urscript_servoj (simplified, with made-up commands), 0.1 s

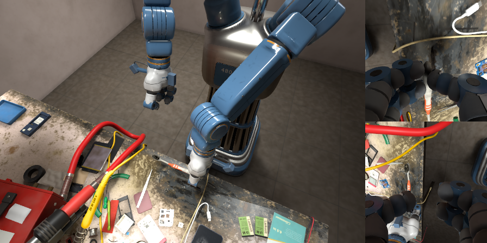R joints 0 36 4 106 137 -30 37, 534 -154 198, 28 5 -96, -96 1 -28, 24, tips 0 -24 108, 15 22 109, -15 23 110. L joints -9 75 5 59 141 -45 35, 638 22 62, 19 0 -98, 98 0 19, 1, tips 0 13 108, 15 -11 109, -15 -11 111. Torso joints 195. Camera 865 88 655, -52 -26 -81, -43 90 -2
right: servoj([0.0063, 0.6220, 0.0775, 1.8424, 2.3873, -0.5192, 0.6402])
right: rq_move(203)
right: set_thumb([0.000, -0.024, 0.108])
right: set_index([0.015, 0.022, 0.109])
right: set_middle([-0.015, 0.023, 0.110])
left: servoj([-0.1502, 1.3169, 0.0887, 1.0255, 2.4656, -0.7776, 0.6163])
left: rq_move(252)
left: set_thumb([0.000, 0.013, 0.108])
left: set_index([0.015, -0.011, 0.109])
left: set_middle([-0.015, -0.011, 0.111])
set_torso([0.195])

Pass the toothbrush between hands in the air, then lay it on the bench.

right: servoj([0.0155, 0.6123, 0.0787, 1.8533, 2.3894, -0.5186, 0.6315])
right: set_thumb([0.000, -0.024, 0.107])
left: servoj([-0.1510, 1.3720, 0.1060, 0.9755, 2.4494, -0.7920, 0.6310])
left: rq_move(255)
left: set_thumb([0.000, 0.010, 0.106])
left: set_index([0.015, -0.010, 0.108])
left: set_middle([-0.015, -0.008, 0.109])
set_torso([0.196])
